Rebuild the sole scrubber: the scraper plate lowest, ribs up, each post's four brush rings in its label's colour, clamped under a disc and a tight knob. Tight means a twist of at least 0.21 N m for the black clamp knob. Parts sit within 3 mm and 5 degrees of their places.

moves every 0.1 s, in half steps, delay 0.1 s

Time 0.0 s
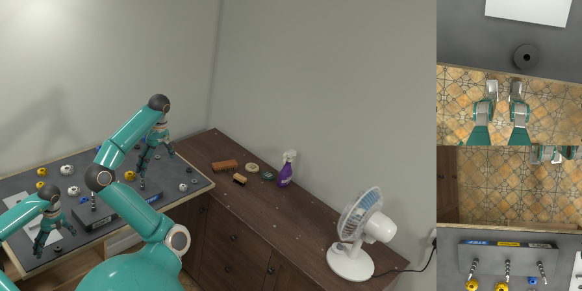C534 R471734556500600499433499425126t500425646i512574647m488574647e434712503 L385811523500600499566501575126t500575645i512426647m488426647e347768462

hold
L494492490e492488488
L483480476e484470472
L469462456e474456451
L456446439e468444431
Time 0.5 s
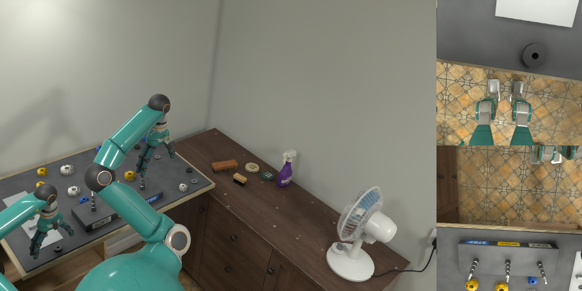C534 R471734556500600499433499425126t500425646i512574647m488574647e434712503 L381807518500600499566501575126t500575645i512426647m488426647e343762456

L448440429e467448419
L447438427e472456416
L449438427e480450414
L449438427500500500500e486456415
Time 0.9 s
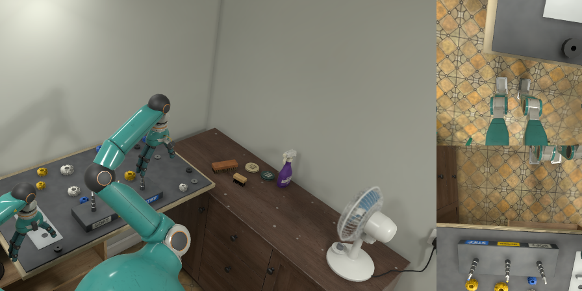C534 R471734556500600499433499425126t500425646i512574647m488574647e434712503 L370793502500600500566500575126t500575645i512426647m488426647e337751437

L455446437e491470428
L465460453e496480446
L479476473e501480467
hold
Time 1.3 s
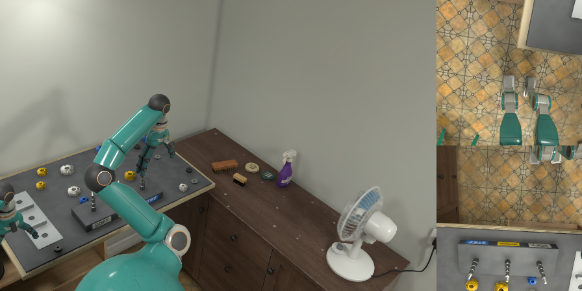C534 R471733556500600499433499425126t500425646i512574647m488574647e434712503 L363784491500600500566500575126t500575645i512426647m488426647e336747426

hold
hold
L500498500
B501499500
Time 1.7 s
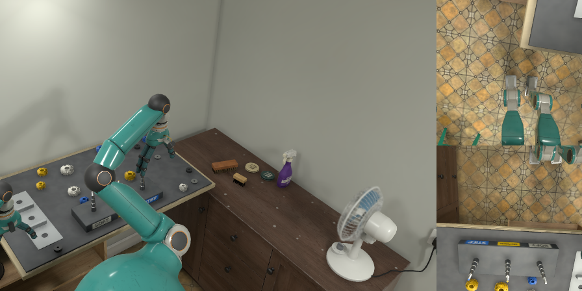C534 R471734556500600499433499425126t500425646i512574647m488574647e434712503 L362784491500600500566500575126t500575645i512426647m488426647e336745424

L500500500 B502496499
B504493499
B507489498
B509486498
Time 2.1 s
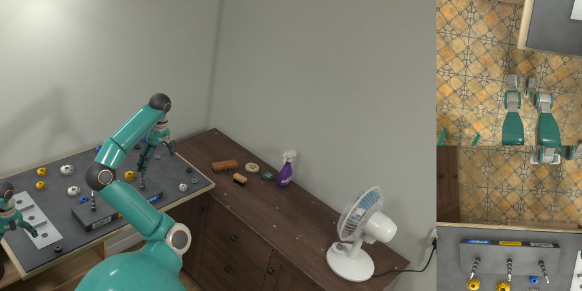C534 R472734559500600499433499426126t500425646i512574647m488574647e435712506 L363784494500600500566500575126t500575645i512426647m488426647e337745428

B511482497
B512479497
B514476496
B516473495
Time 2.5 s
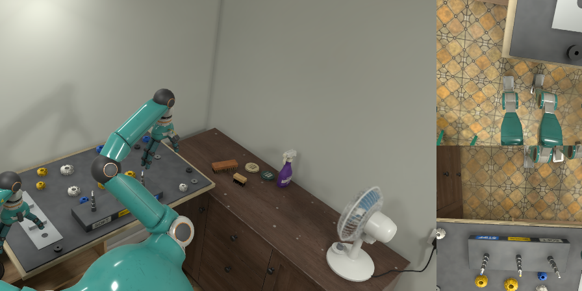C534 R475734569500600499432499426126t500425646i512574647m488574647e437712517 L366784505500600500567500574126t500575645i512426647m488426647e339745439

B518471495
B519469495
B520467495
B521465494
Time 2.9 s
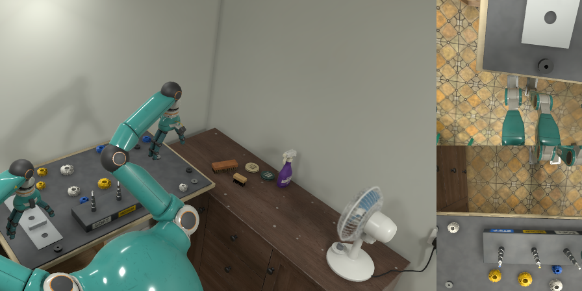C534 R480734585500600499431499427126t500425646i512574647m488574647e442712533 L369784523500600500568500573126t500575645i512426647m488426647e342745457

B522464494
B522463494
B522462494
B523462494
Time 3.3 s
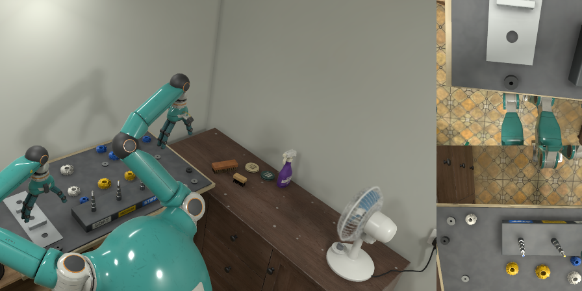C534 R486734601500600499430499429126t500425646i512574647m488574647e445712547 L374784541500600500570500572126t500575645i512426647m488426647e344745473

B523462494
B523462494
B522462494
B522464494
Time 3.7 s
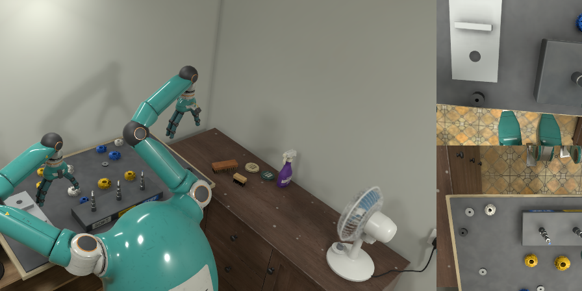C534 R493734623500600499429499430126t500425646i512574647m488574647e453712572 L380784565500600500571500570126t500575645i512426647m488426647e350745500

B521466494
B520467494
B518469495
B517471495
